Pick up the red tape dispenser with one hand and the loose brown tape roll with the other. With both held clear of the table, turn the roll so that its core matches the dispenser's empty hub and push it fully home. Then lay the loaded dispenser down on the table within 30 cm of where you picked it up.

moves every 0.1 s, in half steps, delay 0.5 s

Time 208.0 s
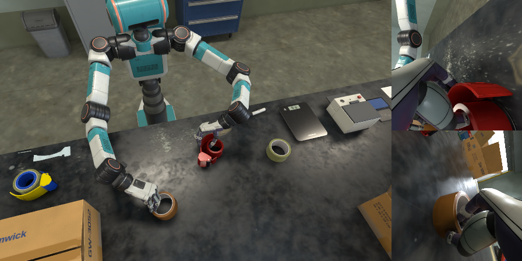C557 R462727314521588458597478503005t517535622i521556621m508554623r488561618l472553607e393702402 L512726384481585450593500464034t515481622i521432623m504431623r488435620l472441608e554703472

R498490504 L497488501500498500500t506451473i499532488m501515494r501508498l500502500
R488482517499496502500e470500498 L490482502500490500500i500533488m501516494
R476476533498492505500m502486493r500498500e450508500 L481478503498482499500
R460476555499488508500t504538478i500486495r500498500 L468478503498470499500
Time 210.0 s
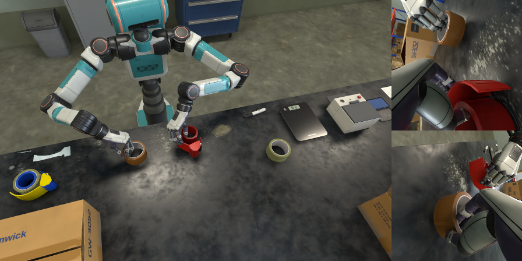C557 R425723368512590458590508544004t517535622i523556621m504553623r488559618l472553607e340710418 L484722386534585459578499562028t517477622i520433623m503435623r488438620l472440608e551701467

R500502500
L501500503
R502500501 Lt505453474m502516493
hold
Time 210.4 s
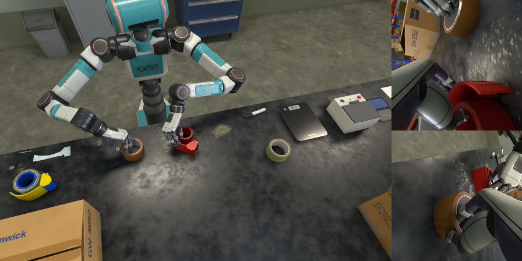C557 R422727373512590458588510547004t517535622i523556621m504553623r488558618l472553607e336710421 L481726386538585463569500572027t514477622i520434623m503435623r488438620l472440608e547704463

Rt501537479i498486494m501485492r500497499l501499500 Lt503462485i500525493m501513495r500507498
Rt499514495i499495499m500495498r500499500l501500500 Lt501486497i500509499m500504499r500502499
R500502500t500499500i500501500m501500500r500501500l500501500 L502502501t500500499i500499500m499500500r500499500
Rm501501500 Lt501499499m499498500l500499500
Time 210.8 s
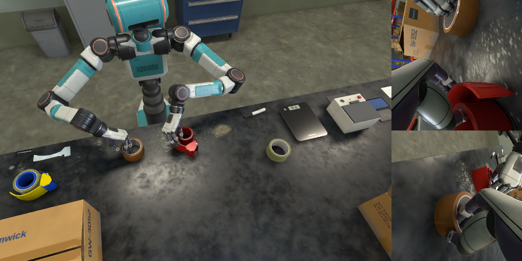C557 R422727372512590458588510547004t517535622i523556621m505553623r488558618l472553607e336710421 L481726386538585463569500572027t513477622i520434623m503434623r488437620l472440608e547704462

Rt500500499i500501500r500501500l499502500 Lt501499499i499498500r500499500l500498500
Rt500501499i500501500m500501499r500502500l499502500 L500500500t501499500i499498500m500498500r500499500
R499498502t500499499i500503501m501503500r500504500l499503500 Lt501501500i500496500m500497500r500497500l500496500
R499492502t499497499i500507501m501509499r500508500l499508501 L499492502t501503500i500493500m501494500r500492500l501493500
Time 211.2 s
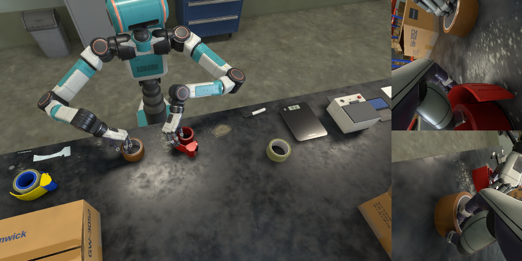C557 R422727372512590458588510547005t517535622i523556621m503553623r488558618l473552607e336710421 L481726386538585463569500572028t512479622i521435623m503435623r487437620l472440608e547704463

R499482502t498494499i500510501m500511499r500511501l500512501 L499482502t502504500i501493500m501492500r500490500l500490500
R502470501500498500500t498493500i499510501m500511500r500513501l500516501 L500468500t502505500i501492499m501490500r500489499l500486499
R504462502500494500500t498492500i499509500m499510500r500513501l499514500 L503462497503502503500t501505500i501491499m501489499r500489499l500488498
R507460503499488502500t499491500i499509499m500510500r500513500l501511499 L509462495511504509500t501507501i500490500m500489500r500489500l500487497
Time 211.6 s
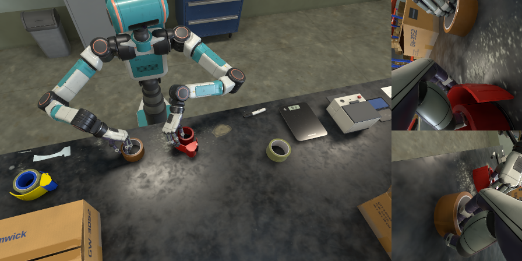C557 R422727372512590458588510547009t518532622i522557622m504555623r488560618l472554607e336711421 L481727386538585463569500572033t512480622i520432623m502432623r487435620l472438608e547704463

R510462507499478502500t499490500i499510499m500511500r500512500l501511499 L516464494519506517500t500509500i500489500m500489500r500489500l501491498
R516468509500468500500t499489501i499511500m500511500r500512500l502511498 L525472489526510525500t500510500i500490499m500489500r500489500l500490497
R518474508500464500500t500489500i500511500m500511500r500511500l501511497 L530482487531512529500t500511500i500490498m500489500r500489500l500489496
R522482510499460502500t500488500i500511500m500511500r500511500l500511497 L530488487535512531500i500494499m500493500l499491497
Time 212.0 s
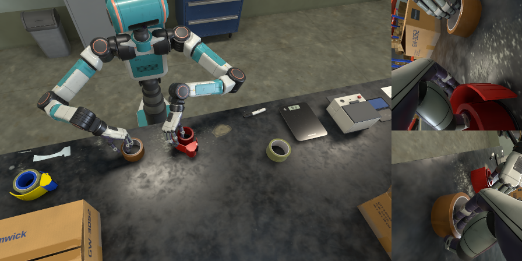C557 R422724373512590458588510547024t517527621i522567623m505566623r488571619l471566608e337709420 L481723386538585463569500572044t514484622i520424623m504424623r487425620l472428608e547703462

R520486513497458501500t500488500i500511499m500511500r500508500l500511496 L528490486536512531500m500497500
R518492508497462501500t500488500i500511498m500512500r500510500l500510496 L530494482537512530500m500501500
R517496505499466502500t500489500i500510498m500512500r500512498l500508496 L531498483538512528500m500501500
R515496506499476502500t500489500i500510497m500511500r500513496 L529500484538512528500
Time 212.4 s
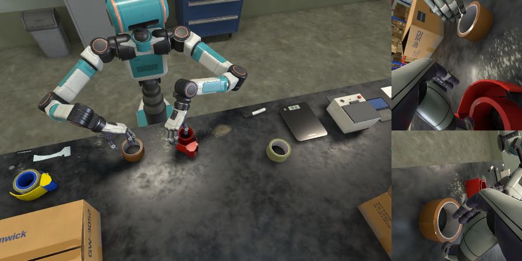C557 R425716374518590460579511561048t515516622i521579623m504579623r488587619l472582606e341707416 L484716384526593473573499568067t515493622i521411623m504410623r487411619l473414605e548698462

R509498504500484500500t500489498i500510496m500511498r500512494l500507496 L529502484538512528500
R504498502500492500500t500489496i500511495m500511496r500509495l500510493 L526506485535512524500
Rt500489495i500511494m500511495r500508495l500513490 L522508486531512518500
Ri500508495m500508496r500508495 L515506491525508513500
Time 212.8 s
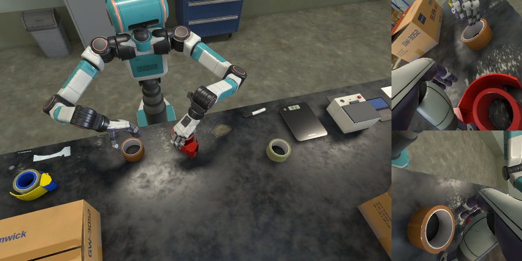C557 R429713376529590466557513581076t515501622i521593622m504593623r488599620l472595602e349706411 L489714382502600499579499561081t515500622i521405622m504404623r487404620l472405602e547698460

R497500503t497496498r500505496l500504497 L509504495516504509500
Rt500498499r500502499 L505502498507502503500
Rr500499501l500498502
R500498500r500498502
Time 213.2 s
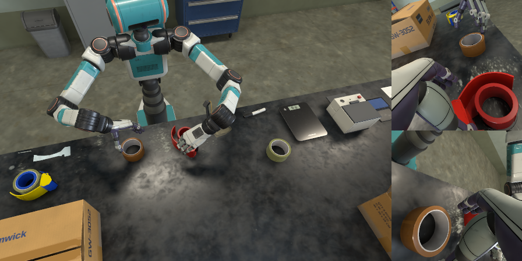C557 R432713377533590470545513588093t515488620i521605618m504607621r488614614l472604597e353705409 L495715380482594528585500553081t515501622i521405622m504404623r487404620l472405602e539697451

Rr500497502
Rr500497502
Rr500497502
R500502500r500497502 L500504500
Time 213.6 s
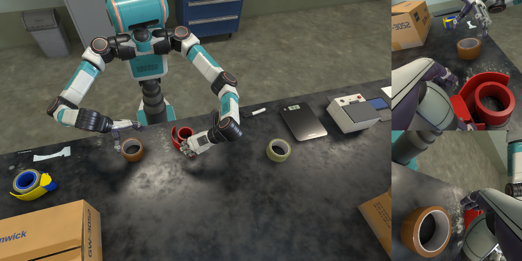C557 R432713377532590470545513588093t514480617i521613613m504615617r488621609l472612590e353705409 L497716378477588541587500549081t515501622i521405622m504404623r487404620l472405602e533695446

R500510496 L502510501500502500500
R499520493 L502520501
R499530493 L501532498500502500500
R500536496 L501536498500502500500
